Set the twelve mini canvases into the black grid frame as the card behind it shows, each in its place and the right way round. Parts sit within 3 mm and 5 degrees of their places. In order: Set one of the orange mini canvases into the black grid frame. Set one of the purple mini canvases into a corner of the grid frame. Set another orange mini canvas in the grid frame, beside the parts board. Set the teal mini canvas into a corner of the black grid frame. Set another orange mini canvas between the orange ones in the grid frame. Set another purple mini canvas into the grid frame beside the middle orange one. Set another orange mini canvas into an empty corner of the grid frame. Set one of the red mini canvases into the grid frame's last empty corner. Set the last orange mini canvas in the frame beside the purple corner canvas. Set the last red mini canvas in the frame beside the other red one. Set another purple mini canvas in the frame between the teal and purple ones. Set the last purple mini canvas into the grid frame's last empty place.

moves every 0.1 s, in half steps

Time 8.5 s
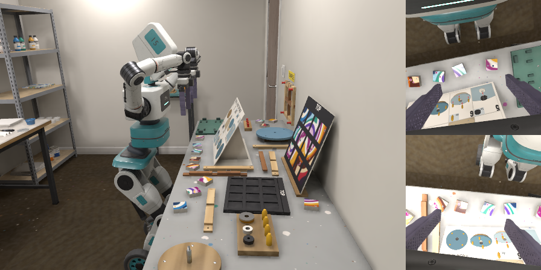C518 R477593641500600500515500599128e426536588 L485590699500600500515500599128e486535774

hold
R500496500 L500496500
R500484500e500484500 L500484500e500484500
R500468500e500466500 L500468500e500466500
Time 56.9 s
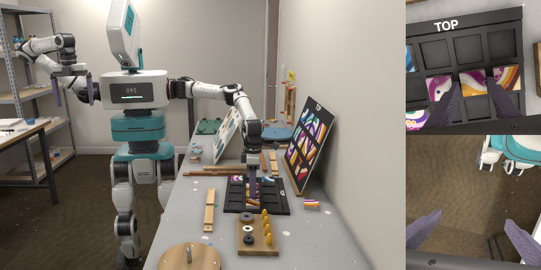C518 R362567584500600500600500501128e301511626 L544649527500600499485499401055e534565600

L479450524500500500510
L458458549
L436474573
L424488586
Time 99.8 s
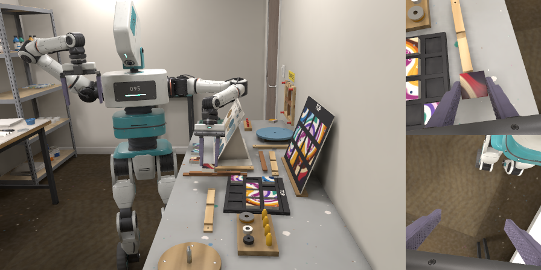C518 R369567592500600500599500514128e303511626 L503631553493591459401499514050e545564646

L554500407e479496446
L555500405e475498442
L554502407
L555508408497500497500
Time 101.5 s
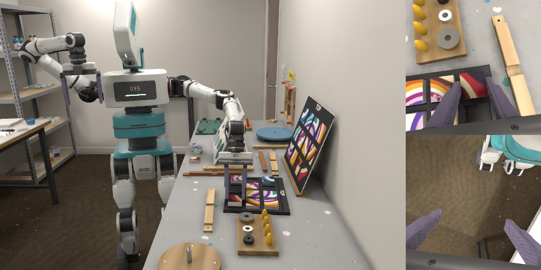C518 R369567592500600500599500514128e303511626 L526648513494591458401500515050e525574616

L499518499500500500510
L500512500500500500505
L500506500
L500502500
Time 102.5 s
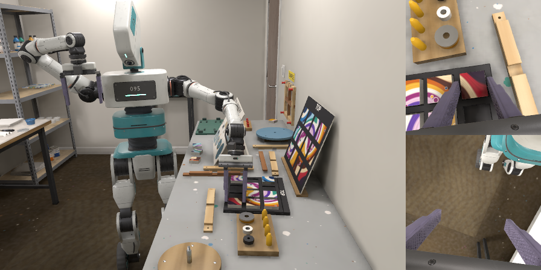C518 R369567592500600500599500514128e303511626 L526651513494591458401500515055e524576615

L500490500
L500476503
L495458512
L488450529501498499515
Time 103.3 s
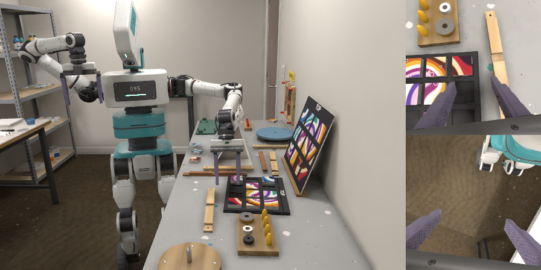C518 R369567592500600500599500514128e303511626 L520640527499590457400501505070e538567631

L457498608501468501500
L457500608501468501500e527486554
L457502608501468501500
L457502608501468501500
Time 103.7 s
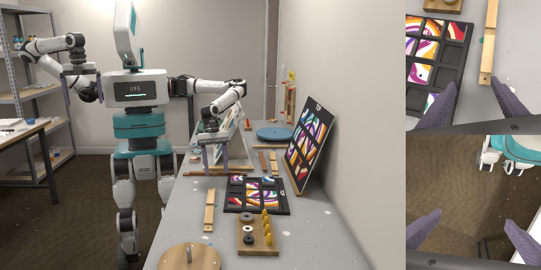C518 R369567592500600500599500514128e303511626 L510639553510590458402501479070e544565644

L458502609503468500500
L460502608503468500500
L463502597501466501500
L470502580501466501500
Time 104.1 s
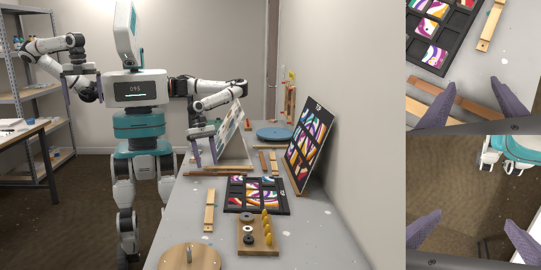C518 R369567592500600500599500514128e303511626 L501639576519590461410500456070e546566649

L478502560503470500500
L486502539503476500500
L493502519503484500500
L498502507
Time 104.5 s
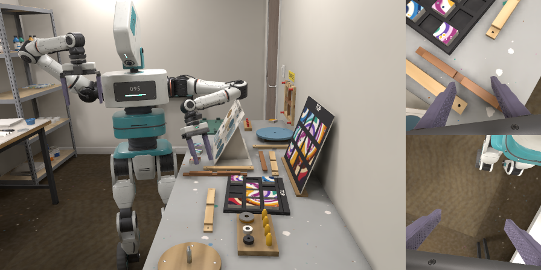C518 R369567592500600500599500514128e303511626 L498639585526590465420500440070e545568646

hold
hold
L500500500 B498500499
B491500495
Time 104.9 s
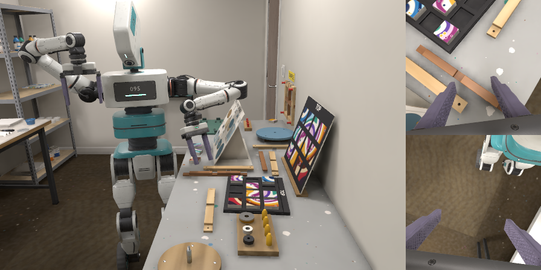C518 R369567592500600500599500514128e303511626 L498639585525591466420500440070e545568646

B478500488
B464501480
L498496504 B453501473
B445501469
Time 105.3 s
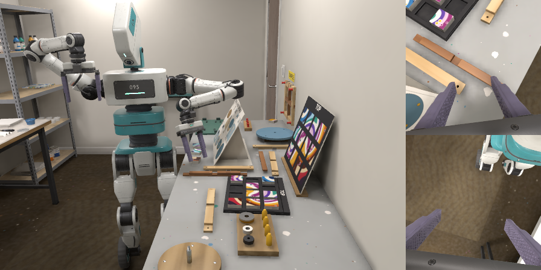C518 R361567612500600500600500507128e299511646 L490639596523591465416500446070e542568652

R499500501 B440502466
Le499494499 B438502465
L500500500 B440502466
B446502470
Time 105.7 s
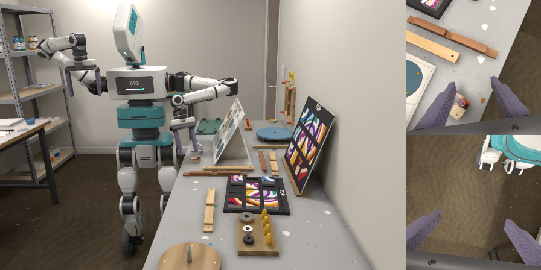C518 R353567640500600500600500498128e293511684 L480639613520590462411500454070e536567665

B454501474
L501502499 B465501480
B478500487
R502500496 L501502499 B491500496
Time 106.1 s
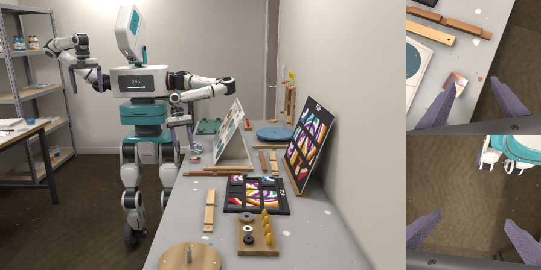C518 R349567661500600500600500492128e292511708 L474639625518590461409500459070e533567673

B492500507
B483500520
B468499534
B455498546
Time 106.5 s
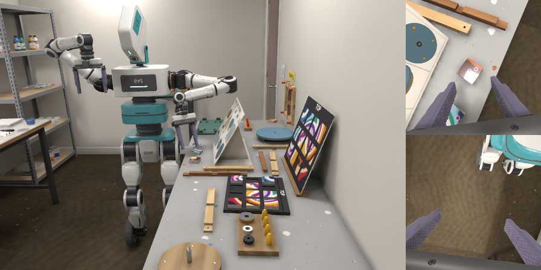C518 R355567665500600500600500499128e295511709 L482640640520591463412500453070e537567688

R501498504 L502496506 B445497555
B440497560
R500500500 B438497563
R500500500 L500500500 B439497563
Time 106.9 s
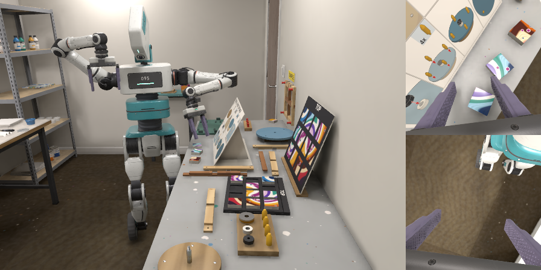C518 R369567683500600500598500517128e301511714 L498639681527591467422500437070e543567737

B443497559
B450497551
B460498541
L497500497 B473499529
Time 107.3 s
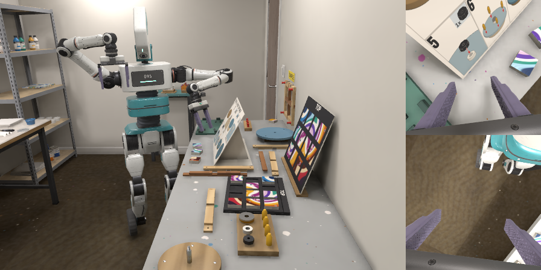C518 R376567699500600500595500531128e305510719 L505639716531590471432500427070e540567781

L499502496 B487500515
R499502496 L499502493
hold
hold
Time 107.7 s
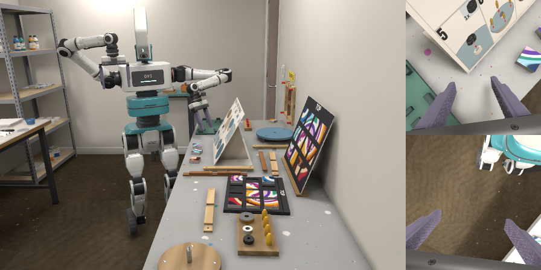C518 R377567699500600500594500533128e305511720 L505639718532591472433500426070e539567787

hold
hold
hold
L500498500
L505492503
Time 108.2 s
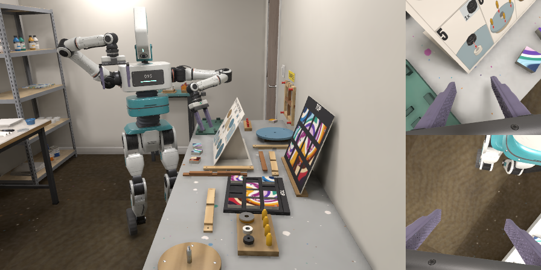C518 R377567699500600500594500533128e305511720 L505639718532591472433500426070e539567786

L515486511
L533482525
L555482537
L575486551
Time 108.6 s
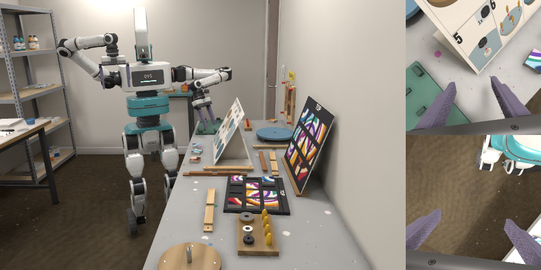C518 R377567699500600500594500533128e305511720 L512636723532591472433500426070e540565798

L588492563
L595496568
L598498568
L598498568e454494611
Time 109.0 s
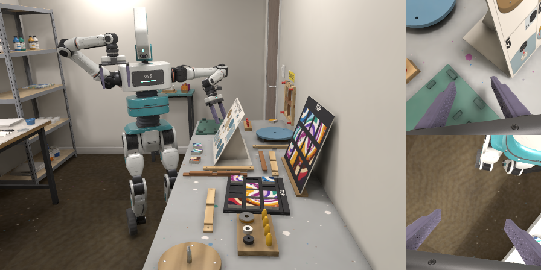C518 R377567700500600500594500533128e305511720 L532634737531591472433500426070e534563827

L599500570e452498596
L599500570e451498581
L598500568e454496565
L598500568e459498550
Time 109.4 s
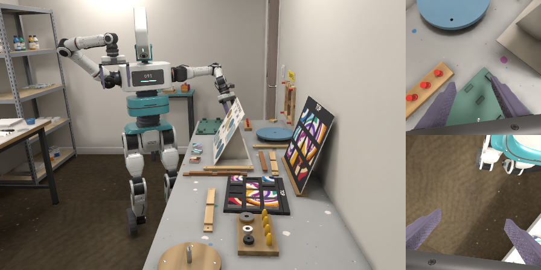C518 R377567699500600500594500533128e305510720 L551634750531591472433500426070e524562845

L600500567e468500539
L598500568
L598498568500500497500
L599498570
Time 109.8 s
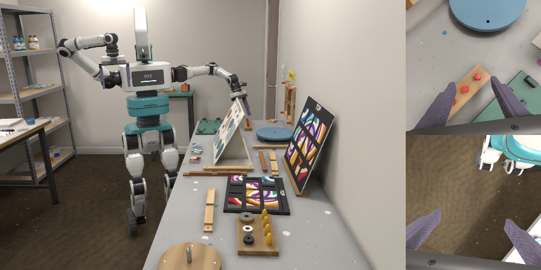C518 R377567699500600500594500533128e305511720 L575634767531591472433500426070e518562852

L599500570e500508503
L598500568e506514495
L598500568e512512487
L599502570e521506479
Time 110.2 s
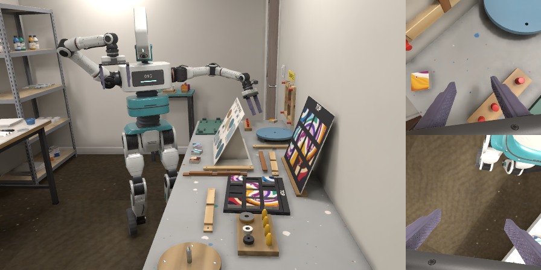C518 R377567699500600500594500533128e305511720 L597634782531591471433500426070e519564850

L599504570e526510469
L598508568
L593514565
L575528554
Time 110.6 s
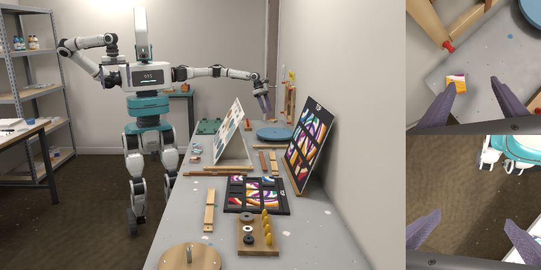C518 R377567699500600500594500533128e305511720 L618636796531591471433499426070e527566842

L556536539
L533534522
L514526509
L503514503
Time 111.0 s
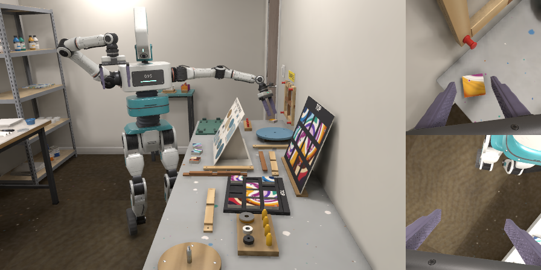C518 R377567699500600500594500533128e305511720 L625643802531591471433500426070e531567833

hold
L500502500
hold
hold
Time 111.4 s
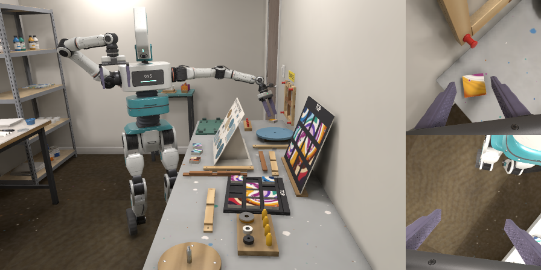C518 R377567699500600500594500533128e305511720 L626644802532591472433500426070e532567833

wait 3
L499500499
hold
L500500500
hold
hold
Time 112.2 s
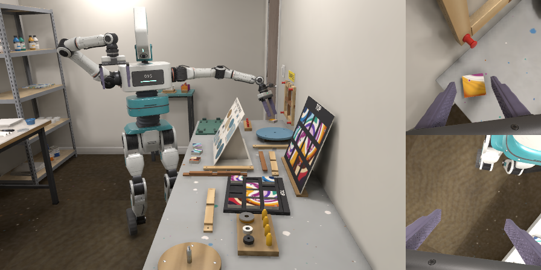C518 R377567699500600500594500533128e305511720 L625644802532591472433500426070e531567833

L501514499
L503530500499500501500
L503538500
L500538500500500500475
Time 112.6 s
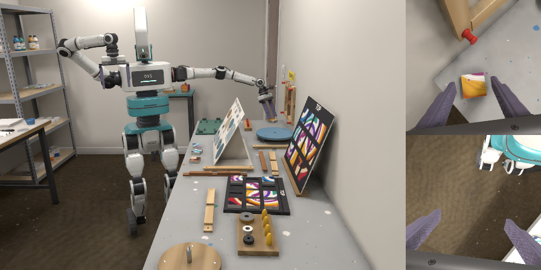C518 R377567699500600500594500533128e305511720 L626648802531591471433499426070e533567830

L500528500
L501516501
hold
hold
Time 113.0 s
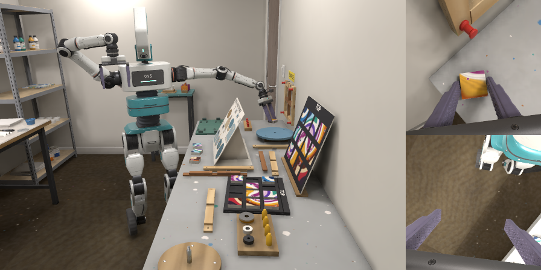C518 R377567699500600500594500533128e305511720 L626653802531591471433500426050e534568828

hold
hold
L500500500500500500494
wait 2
L500490500
L499476499
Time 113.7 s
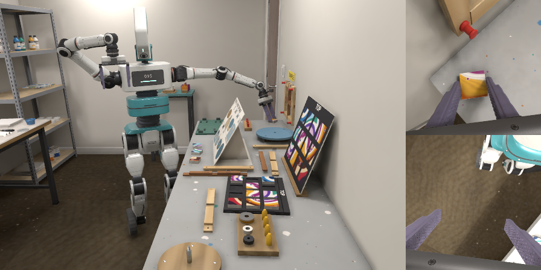C518 R377567699500600500594500533128e305511720 L626653802531591471433500426050e534567829

L493454498
L485436495
L456434483501500504500
L424442471505500506500
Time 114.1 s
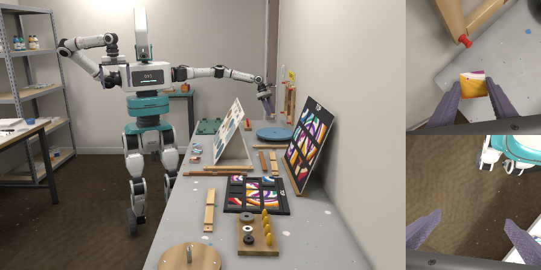C518 R377567699500600500594500533128e305511720 L623642801531591472433500426050e529565838

L402458462507502507500e458482564
L388476455506502510500e459484550
L384492454506500510500e466486541
L381502453508500512500
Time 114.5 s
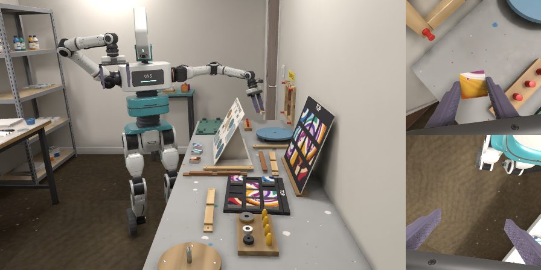C518 R377567699500600500594500533128e305510720 L599634792526594478433501426050e520561850

L380504452506500513500
L378506453508502512500e485486513
L378504453508502512500e490492509
L378504453506500513500e497498503
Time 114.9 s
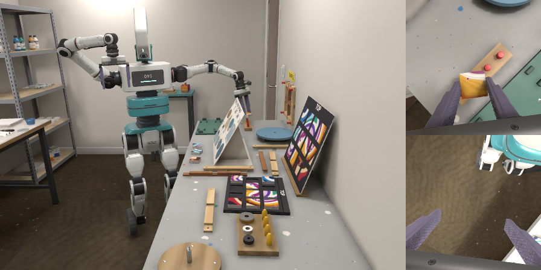C518 R377568699500600500594500533128e305511720 L576635783521596483433501426050e516558854

L378504453506500513500
L378506453508500512500
L380504452508500512500
L381504453508500512500e530508468
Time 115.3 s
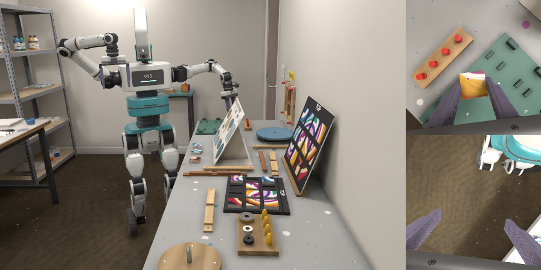C518 R377567699500600500594500533128e305511720 L547635772513599489433501426050e518556851

L382502455508500512500e536516462
L385502458508502512500
L400502463508502512500
L418502471508500512500
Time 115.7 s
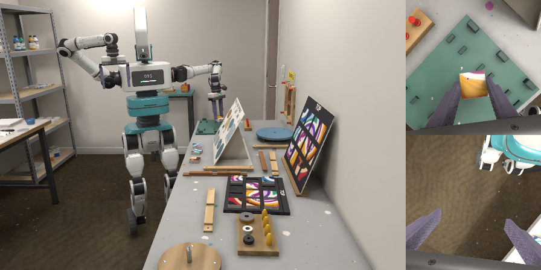C518 R377567699500600500594500533128e305511720 L526635764507600494432501426050e527558841

L442500480506500510500
L464500489506500510500
L482500495
hold
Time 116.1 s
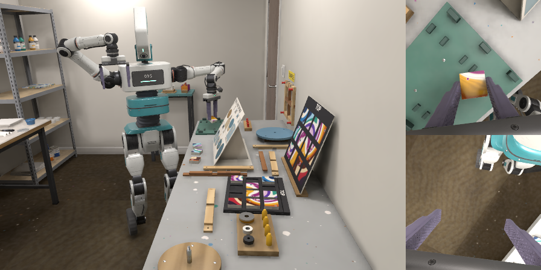C518 R377567699500600500594500533128e305511720 L514635760500600500433500426050e531560833

hold
hold
B501500497
B501500486
B500500469
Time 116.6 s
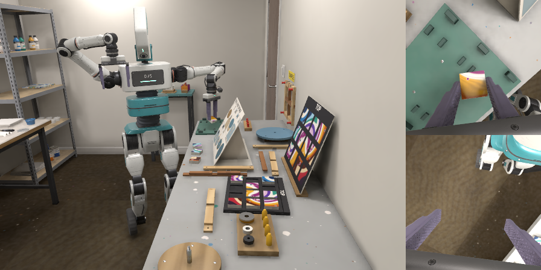C518 R376567700500600500595500531128e304511721 L514635758500600499431499427050e532560831

R497500500 L499500499501500499500 B499500453
B500500442
B500500435
L501500499 B500500433
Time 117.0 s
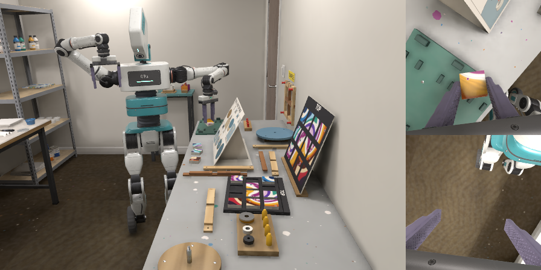C518 R363567704500600500598500518128e294511739 L508635743500600500422500437050e538560808

B500500436
B500500443
L500500500 B500500454
B500500468
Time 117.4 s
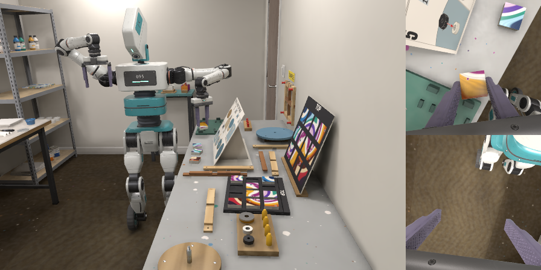C518 R347567714500600500600500498128e287511758 L497635722500600500411500454050e539560784

B500500485
R503500500 L501500501 B502500497
B506500502
B510500501
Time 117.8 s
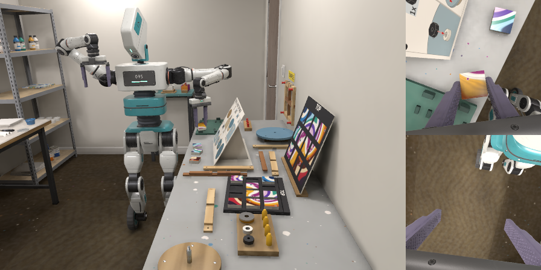C518 R345567714500600500600500495128e286511760 L495635719500600500410500457050e539560780

B515500500
L500500500 B520500500
B525500500
B529500500
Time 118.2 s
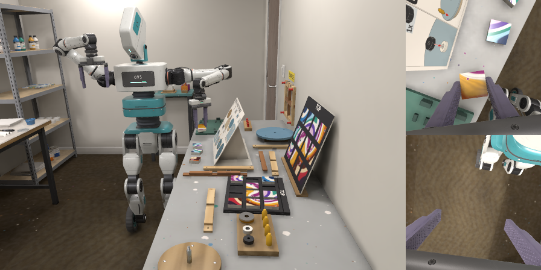C518 R345567708500600500600500495128e286511752 L495635712500600500410500457050e538560772

B534500501
B538500501
B542500500
B545500500
